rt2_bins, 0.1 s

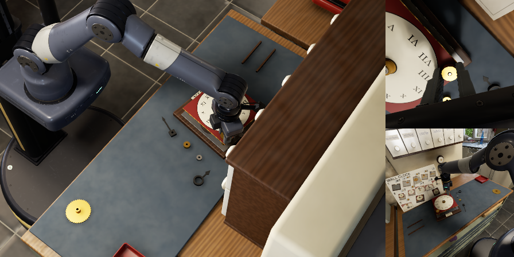R 621 134 81, 0 0 -100, 84 -55 0, 22. Base. Camera 991 -560 1478, -28 41 -87, 81 59 1

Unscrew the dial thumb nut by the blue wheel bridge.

0 128 128 128 129 128 173 217 128 128 128
